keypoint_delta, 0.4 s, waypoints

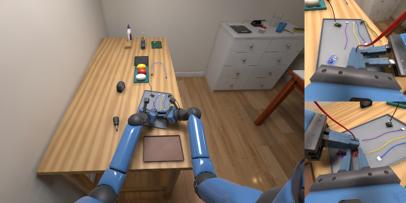R 38 685 555, -76 51 40, 47 0 88, 21. L 12 668 569, 38 54 75, 88 3 -47, 1. Camera 707, 0 72 70, 100 0 0

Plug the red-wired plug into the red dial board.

R500500500509499518490499481 L501505499495501504502502499
